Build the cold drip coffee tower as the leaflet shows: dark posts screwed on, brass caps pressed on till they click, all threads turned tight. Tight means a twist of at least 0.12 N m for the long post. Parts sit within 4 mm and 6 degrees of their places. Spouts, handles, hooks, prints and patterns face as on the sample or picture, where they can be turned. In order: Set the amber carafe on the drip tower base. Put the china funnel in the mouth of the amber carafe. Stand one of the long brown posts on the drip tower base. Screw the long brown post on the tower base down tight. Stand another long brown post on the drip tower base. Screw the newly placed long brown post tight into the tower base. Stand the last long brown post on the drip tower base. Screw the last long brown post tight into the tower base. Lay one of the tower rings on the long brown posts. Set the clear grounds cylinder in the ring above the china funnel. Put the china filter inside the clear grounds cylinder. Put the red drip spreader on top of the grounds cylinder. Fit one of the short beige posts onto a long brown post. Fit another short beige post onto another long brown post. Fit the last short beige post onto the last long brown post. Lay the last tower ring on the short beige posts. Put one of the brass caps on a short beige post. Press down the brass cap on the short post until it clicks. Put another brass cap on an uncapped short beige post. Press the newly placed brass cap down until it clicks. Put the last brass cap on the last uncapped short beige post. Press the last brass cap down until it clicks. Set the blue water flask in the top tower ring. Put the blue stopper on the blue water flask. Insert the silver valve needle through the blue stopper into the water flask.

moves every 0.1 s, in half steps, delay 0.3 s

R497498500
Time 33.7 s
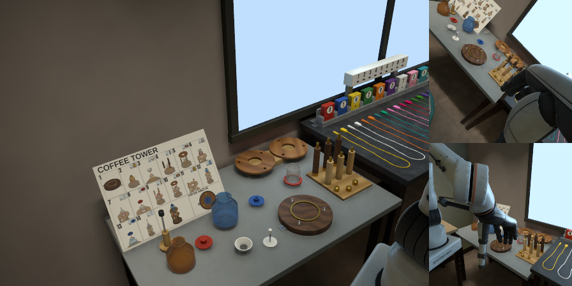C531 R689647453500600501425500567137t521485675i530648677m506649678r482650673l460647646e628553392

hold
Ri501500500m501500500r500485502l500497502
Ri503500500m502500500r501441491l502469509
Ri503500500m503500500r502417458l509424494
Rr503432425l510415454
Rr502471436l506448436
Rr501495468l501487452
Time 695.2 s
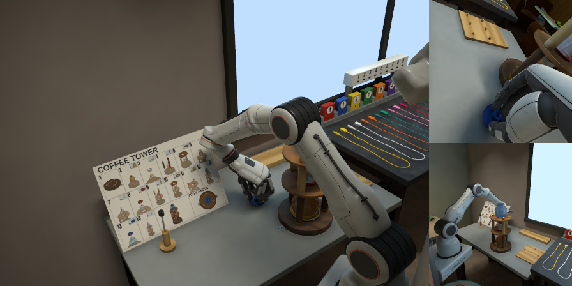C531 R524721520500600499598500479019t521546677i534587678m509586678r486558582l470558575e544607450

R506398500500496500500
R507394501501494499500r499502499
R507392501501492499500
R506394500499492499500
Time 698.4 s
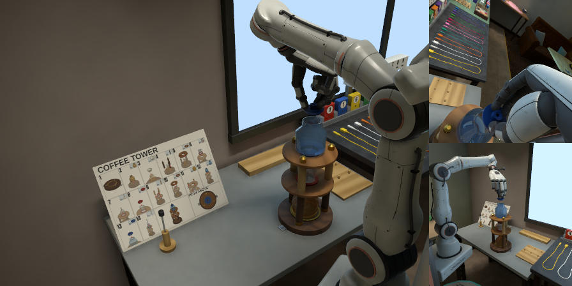C531 R565617497500600500599500515019t521546677i534586678m509586677r485561580l469560572e582576399

R500512500
R501504499
hold
hold
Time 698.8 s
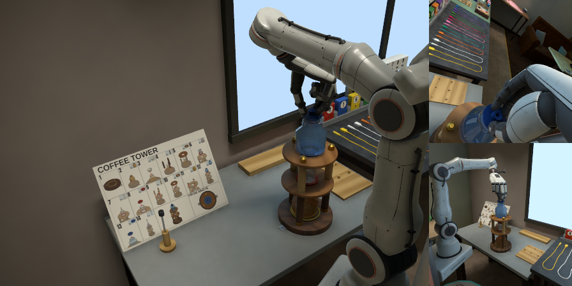C531 R564623497500600500599500515019t521546677i534586678m509586677r485561580l469560572e582576399

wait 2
R501500501
R501504501
R500508500
R500508497
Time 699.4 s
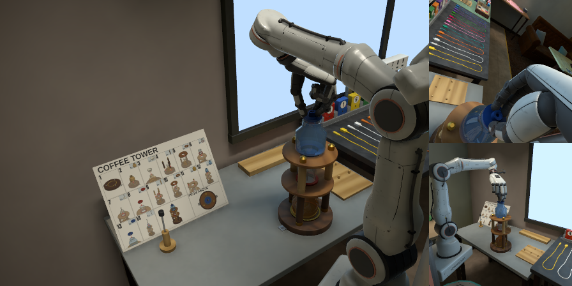C531 R565624497500600500599500515019t521546677i534586678m509586677r485561580l469560572e582576399

R500508497
R500508500
R500510500
R500510500
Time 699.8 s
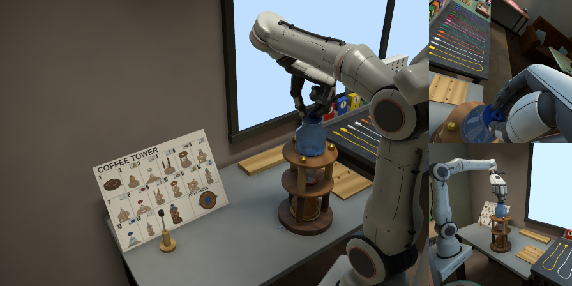C531 R565625497500600500599500515019t521546677i534586678m509586677r485561580l469560572e582576398

R500508500
R500510500
R500514497
R500500500500500500500
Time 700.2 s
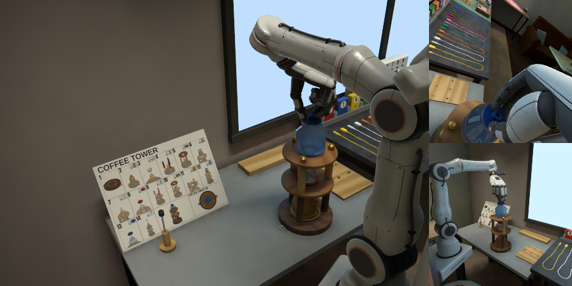C531 R564627498500600500599500515019t521546677i534586678m509586677r485561580l469560572e583576398

hold
hold
hold
hold
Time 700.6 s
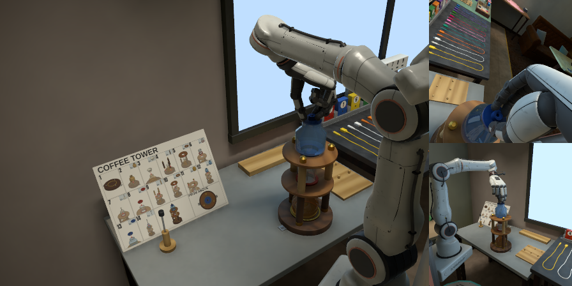C531 R564627498500600501599500514019t521546677i534586678m509586677r485561580l469560572e583576398

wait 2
R500500497
R500502497
R500506497497500500500
R501510499
R500514500
R499518499
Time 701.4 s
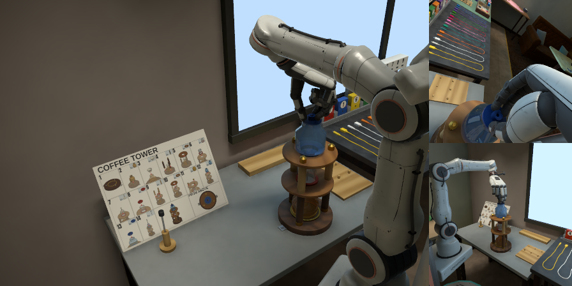C531 R564627497500600501599500515019t521546677i534586678m509586677r485561580l469560572e583576398

R499520499
R499524499
R500500500500500500500
R500500500499500501500
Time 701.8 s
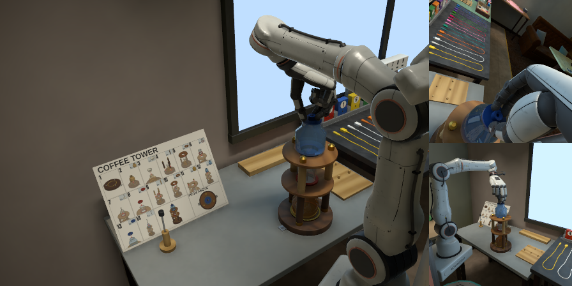C531 R565627497501600501599499515019t520546677i534586677m509586677r485561580l469560572e583576398

hold
hold
hold
hold
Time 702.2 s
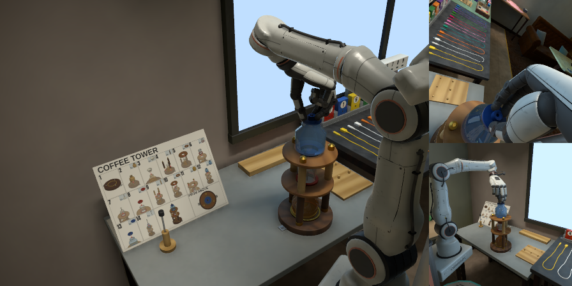C531 R565627498500600501599500515019t521546677i534586677m509586677r485561580l469560572e583576398

R499500499t502513496
R499500499497500500500t501506498i499498499m500497499
R500498500t500499500i500500499m500501500
Ri500501500
R501496499t500498500i500502500m500502500
Rt500497500i500503501m500502500
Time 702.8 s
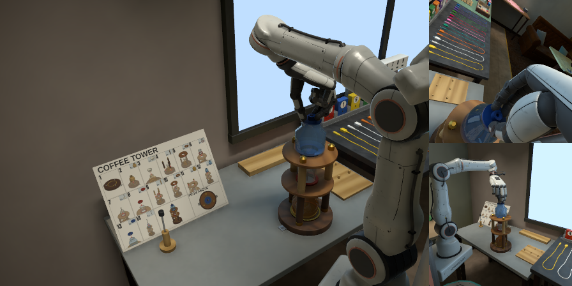C531 R564627497500600500599500515019t521546677i534586677m509586677r485561580l469560572e583576398

Ri500502500m500502500
R500498500m500501500
Rr501497504l501497504
Ri500500501r501496506l500498504
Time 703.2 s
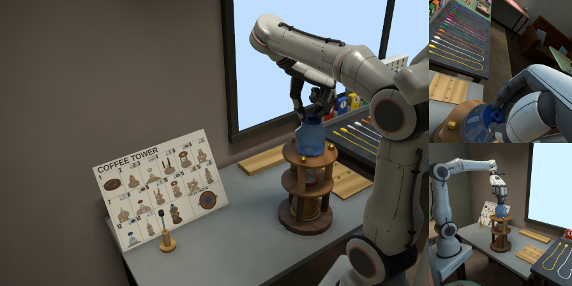C531 R564626497500600500599500515025t521543677i534589678m509588677r485561580l469560572e582576398

Rm500501501r500500507l501498507
Rt501500500r500499505
hold
Rr500500503l500500502
R500502500r500500503l500500502
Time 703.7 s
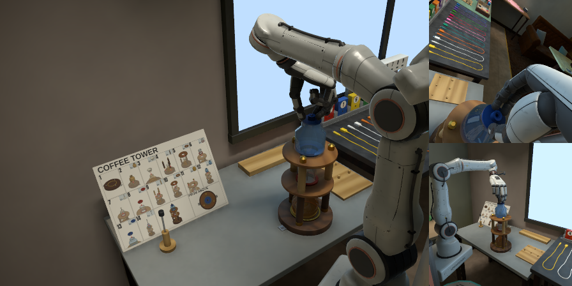C531 R564626497500600500599500515026t521542677i534590678m509589677r486558586l469557577e582576399

Rr500500503l500500502
R501500499r500500503l501500502
Ri500501500r500500503
Rl501499502
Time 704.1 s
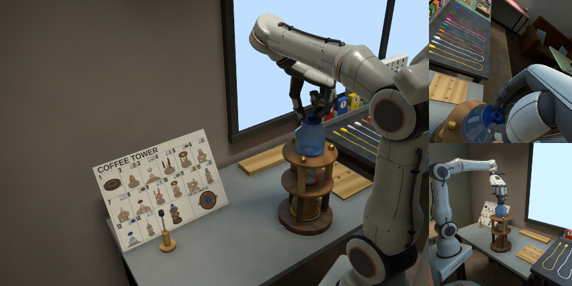C531 R564626497500600500599500515026t521542677i534589678m509590678r486558590l469556581e582576399

R500486500
R500460500
R482444496t500501500
R450446487500498500500
